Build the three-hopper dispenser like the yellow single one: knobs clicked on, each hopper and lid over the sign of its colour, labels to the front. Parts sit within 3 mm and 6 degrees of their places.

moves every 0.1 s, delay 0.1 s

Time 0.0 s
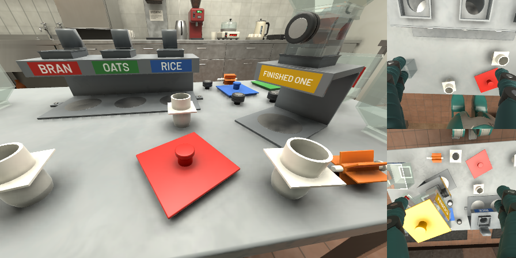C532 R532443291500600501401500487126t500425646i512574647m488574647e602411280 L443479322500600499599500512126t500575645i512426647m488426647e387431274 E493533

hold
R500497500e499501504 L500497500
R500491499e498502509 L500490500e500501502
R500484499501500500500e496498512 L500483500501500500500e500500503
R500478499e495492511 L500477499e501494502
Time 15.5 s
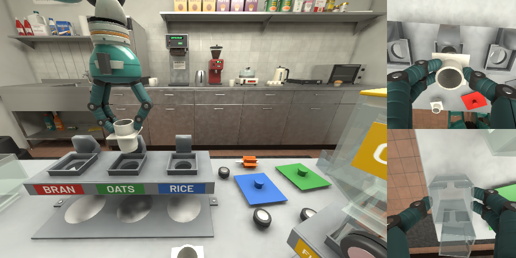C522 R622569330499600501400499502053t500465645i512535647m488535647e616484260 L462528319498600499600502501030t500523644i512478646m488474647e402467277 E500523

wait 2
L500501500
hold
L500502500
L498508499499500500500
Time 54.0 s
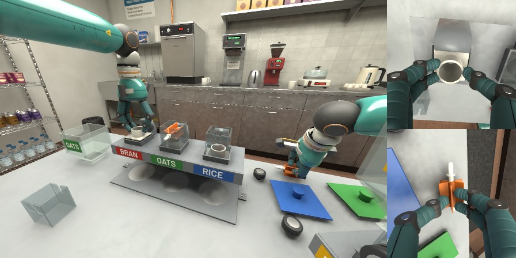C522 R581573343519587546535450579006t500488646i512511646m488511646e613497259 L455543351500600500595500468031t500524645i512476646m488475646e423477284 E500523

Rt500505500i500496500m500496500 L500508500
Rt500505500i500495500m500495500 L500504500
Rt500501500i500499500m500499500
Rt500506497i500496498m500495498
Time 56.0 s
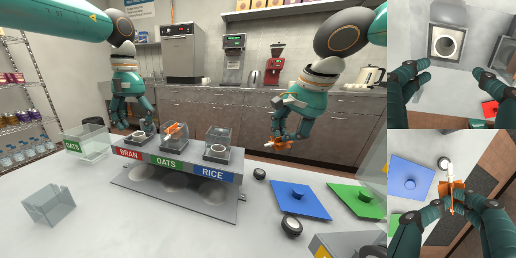C522 R558539336500595532468470590000t500493645i512508646m488508646e612478264 L456538341499600501598501480066t500542646i512459647m488459647e414475282 E500523

R457460491489470496500 L513514446499486500500m500497500
R455462491489469496500 L516516446499486499500
R452469492490469496500 L518517447499487499500
R450477494490471496500 L518517447500487500500
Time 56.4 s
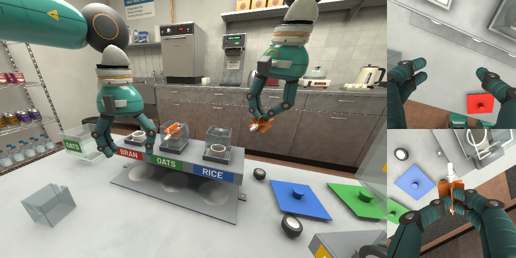C522 R538523331496599516428486568000t500493645i512508646m488508646e601470273 L462545317499600501600501501073t500546646i512456647m488455647e401477276 E500523

R453489497491475496500 L518516447500486500500
R458499499493480497500 L519516448499486499500
R467505500496486498500e465499511 L518516449499486499500
R475505500497490499500 L516515449499485500500
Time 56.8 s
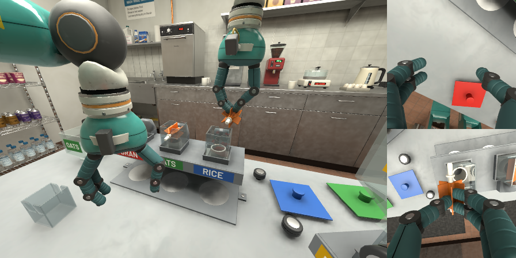C522 R519519329498600502409498540000t500493645i512508646m488508646e582468282 L470552294500600500598500521073t500546646i512455647m488455647e399482274 E500523

R486503500499494500500 L514513454500487500500
R495502500500498500500 L511511460500489500500
L508508470499491500500
L506506478499493499500
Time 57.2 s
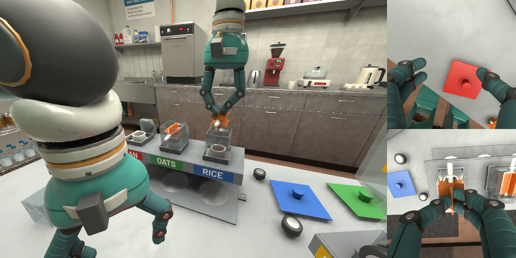C522 R513520329499600500406499534000t500493645i512508646m488508646e574468284 L475557275499600501592500538073t500546645i512455647m488455647e401489274 E500523

L503504487
hold
hold
hold
hold
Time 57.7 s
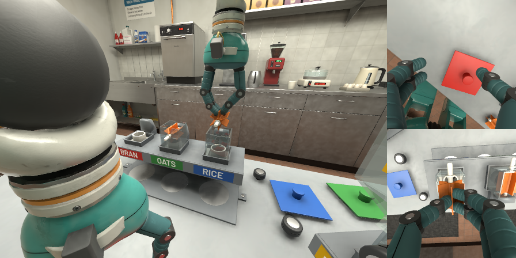C522 R513520329499600501406499534000t500493645i512508646m488508646e574468284 L476558270500600500591500543073t500546645i512455647m488455647e402492274 E500523

hold
R500500501 L500499500
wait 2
R500506500
R500513499500499500500
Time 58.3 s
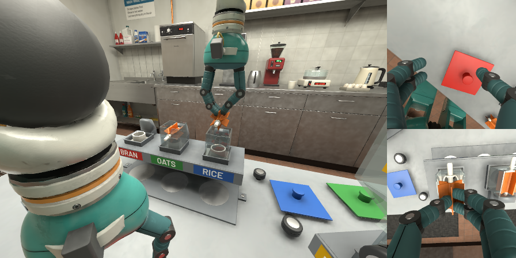C522 R513520329499600501406499534000t500493645i512508646m488508646e574468284 L476558270500600500591500542073t500546645i512455647m488455647e402492274 E500523

R501517499
R501518500
R500518500
R500516500
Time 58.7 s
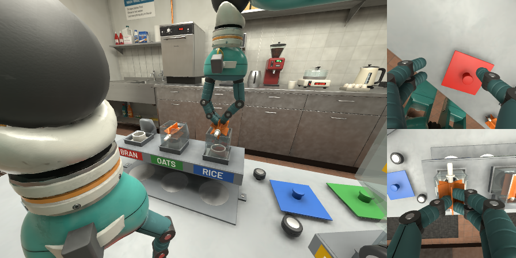C522 R514527329499600500406499533000t500493645i512508646m488508646e575471284 L476558270500600500591500542073t500546646i512455647m488455647e402492274 E500523

R500513500
R500510500
R500506500
R500503500
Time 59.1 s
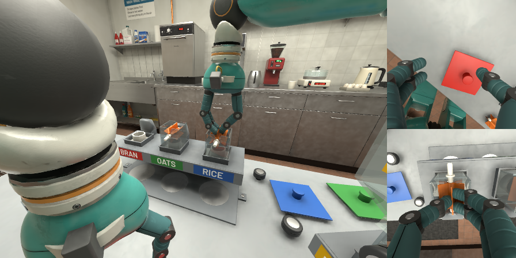C522 R514533329499600501406499533000t500493645i512508646m488508646e575475284 L476558270500600500591500542073t500546645i512455647m488455647e402492274 E500523

hold
hold
hold
R500501500t500507497i500494498m500493497
Rt500501500i500499500m500499500
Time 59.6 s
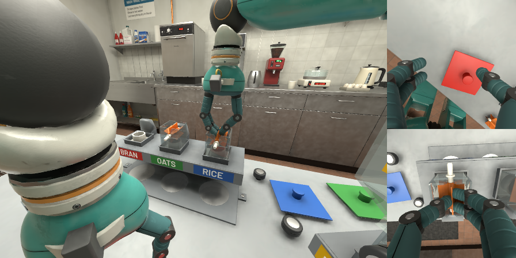C522 R514534329499600501406499533000t500493645i512508646m488508646e574475284 L476558270500600500591500542073t500546645i512455647m488455647e402492274 E500523

R500500500t500499500i500501500m500502500
R500497500t500498500i500503500m500503500
R500492500t500497499i500503499m500503499
R500487500m500502500
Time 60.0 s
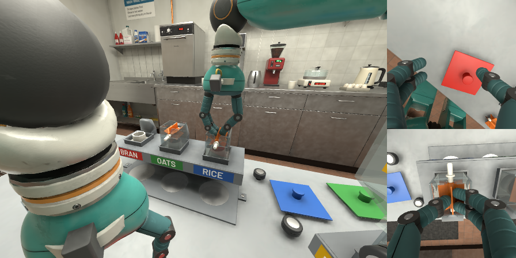C522 R513533329499600501406499533002t500491646i512510646m488510646e574475284 L476558270500600500591500542073t500546645i512455647m488455647e402492274 E500523

R500480500t500497500i500501500
R503476500500499500500t500495500i500504500m500504500
R518484501504491501500t500487500i500512500m500512500e521488495
R535498503509482501500t500480500i500520500m500520500
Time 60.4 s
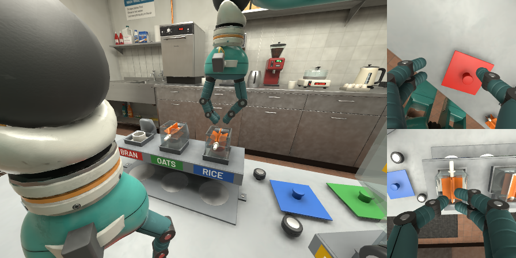C522 R515525329499600502405498531010t500486645i512513646m488513646e575471284 L476558270500600500591500542073t500546645i512455647m488455647e402492274 E500523

R547508505511478502500t500482500i500518500m500518500
R550514506511477502500
R546524507512477502500i500505500m500505500
R540534509512477502500
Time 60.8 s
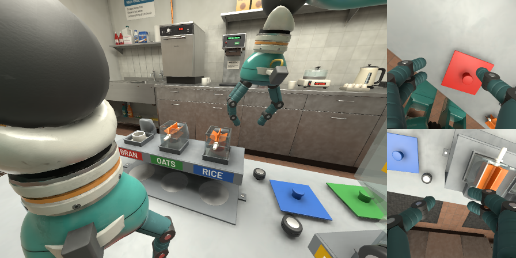C522 R535529332493598517400493497048t500467645i512532646m488532646e595471276 L476558270500600500591500542073t500546645i512455647m488455647e402492274 E500523

R535541510512478502500
R530543511512478502500
R525545511511478502500e518520482
R520544511511479502500
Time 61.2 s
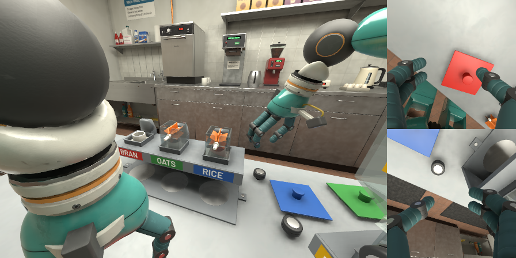C522 R549547337481593531407494463050t500466645i512533646m488533646e610481266 L476558270500600500591500542073t500546646i512455647m488455647e402492274 E500523

R513540510510482502500
R507535508508485501500
R504527507506488501500
R502520504504492501500
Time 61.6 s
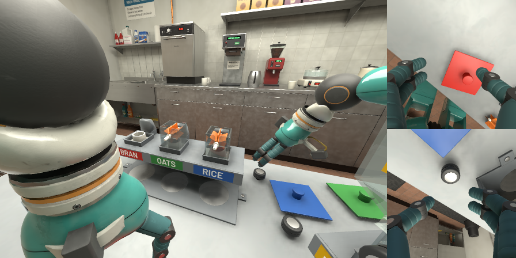C522 R554563341471588537420498440050t500466645i512533646m488533646e613490261 L476558270500600500591500542073t500546646i512455647m488455647e402492274 E500523

R501511502503496500500
hold
hold
hold
hold
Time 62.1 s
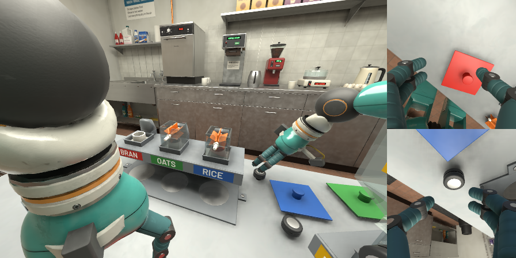C522 R554567342468587538423500436050t500466645i512533646m488533646e612493260 L476558270500600500591500542073t500546645i512455647m488455647e402492274 E500523

R499508499
R498516498t500503500i500497500m500497500
R498519498i500498500m500498500
R500516499m500497500
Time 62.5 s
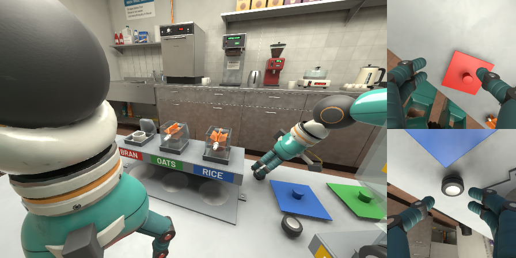C522 R553572342468587538423500436048t500467645i512532646m488532646e611495260 L476558270500600500591500542073t500546646i512455647m488455647e402492274 E500523

R501513500t500510500i500490500m500490500
R500509500t500511500i500489500m500488500
R500505500t500510500i500489500m500490500
Rt500501500i500500499m500499500
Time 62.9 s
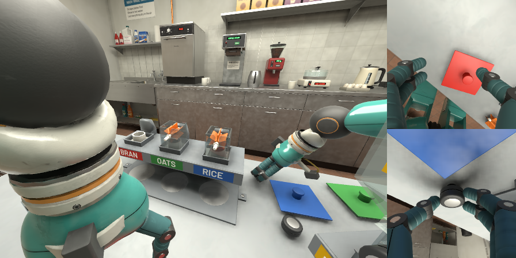C522 R553576342468587538423500436032t500475646i512524646m488524647e610499260 L476558270500600500591500542073t500546645i512455647m488455647e402492274 E500523

Rt500505498i500498499m500497498
R500501500t500508497i500496499m500495498
R500497500
R500490500t500508498i500494499m500493499
R500480500m500492498
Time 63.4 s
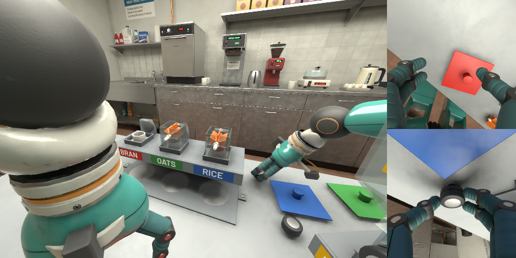C522 R553576342468587538423500436031t500476645i512524646m488524646e610499260 L476558270500600500591500542073t500546645i512455647m488455647e402492274 E500523

R500472500i500493498
R501464501e508478501
R502456502
R503450501
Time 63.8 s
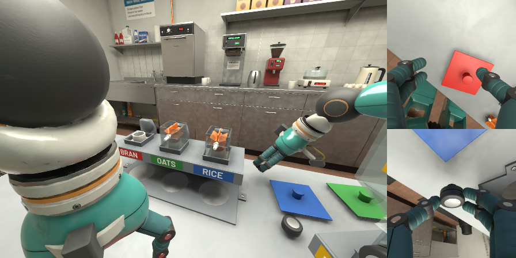C522 R554565342468587538423500436031t500476645i512524646m488524646e613492260 L476558270500600500591500542073t500546645i512455647m488455647e402492274 E500523

R504445502
R504443502
R503444502
R503446503e503473499
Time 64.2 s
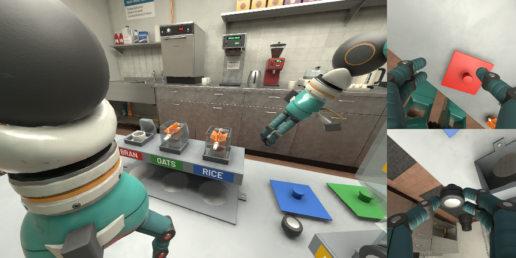C522 R555541342468587538423500436031t500476645i512524646m488523646e617480259 L476558270500600500591500542073t500546645i512455647m488455647e402492274 E500523

R504449502e501474500
R504455502
R502462502
R502471501
